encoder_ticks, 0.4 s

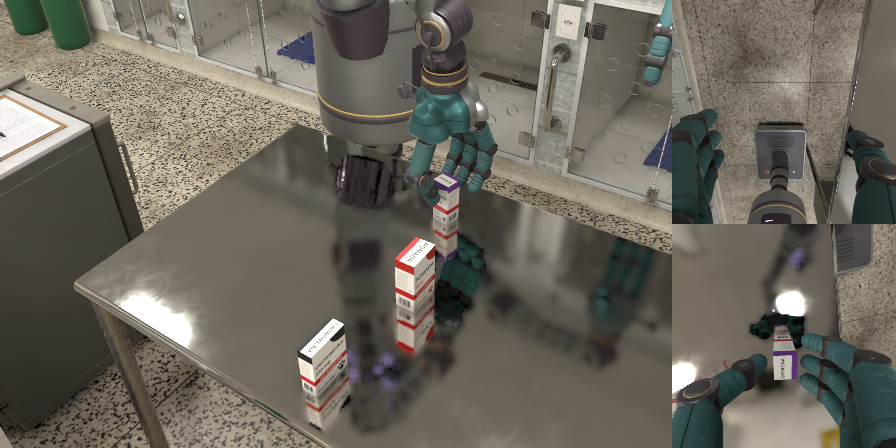R joints 29 26 -2 124 -33 25 -79, 475 -436 991, 1 6 -100, 22 97 6, 53, tips 0 -42 232, 37 39 235, 0 39 235, -37 39 235. L joints -27 48 -10 78 -13 61 117, 751 -38 1184, 0 0 -100, 0 -100 0, 202, tips 0 120 232, 37 -117 234, 0 -117 234, -37 -117 234. Torso joints 237. Camera 1055 -1463 1849, -51 59 -63, 79 61 -7
2377,2339,2029,3461,1673,2327,1155,53,0,-42,232,37,39,235,0,39,235,-37,39,235,1739,2594,1930,2941,1902,2746,3374,202,0,120,232,37,-117,234,0,-117,234,-37,-117,234,237

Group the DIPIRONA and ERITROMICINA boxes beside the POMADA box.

2372,2345,2020,3465,1663,2312,1164,49,0,-40,232,37,38,235,0,38,235,-37,38,235,1740,2594,1930,2940,1903,2748,3373,202,0,120,232,37,-117,234,0,-117,234,-37,-117,234,237
